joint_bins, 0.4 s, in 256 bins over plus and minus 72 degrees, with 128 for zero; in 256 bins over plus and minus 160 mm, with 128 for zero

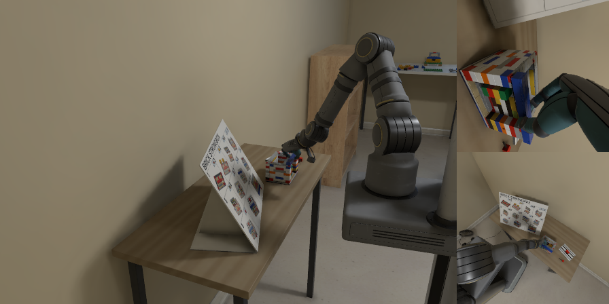R joints 70 33 31 132 19 -38 -82, 382 -307 93, -5 -66 -75, 100 -8 1, 6, tips 13 25 104, 13 49 106, 6 37 56. Torso joints 569. Base. Camera 179 1063 654, 30 -88 -37, -95 -31 -3

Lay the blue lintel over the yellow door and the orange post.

127 129 128 127 129 128 127 0 128 128 128 128 128 128 128 128 128 128 128 128 128
